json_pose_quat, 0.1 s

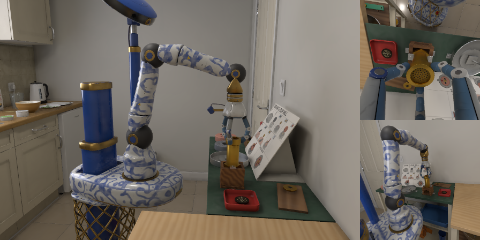R 439 83 182, 0 0 -100, 6 100 0, 50, tips 0 -32 146, 28 17 146, -30 18 146. Base. Camera 716 -934 468, -44 88 -20, 89 45 0
{"arm": {"position": [0.439, 0.083, 0.182], "rotation": [0.001, -0.028, -1.000, 0.002], "gripper": 0.050, "thumb": [0.000, -0.032, 0.146], "index": [0.028, 0.017, 0.146], "middle": [-0.030, 0.018, 0.146]}, "base": [0.000, 0.000, 0.000]}

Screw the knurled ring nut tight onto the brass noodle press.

{"arm": {"position": [0.438, 0.083, 0.182], "rotation": [0.002, -0.273, -0.962, 0.001], "gripper": 0.036, "thumb": [0.000, -0.003, 0.132], "index": [-0.009, -0.003, 0.123], "middle": [0.008, -0.004, 0.123]}}
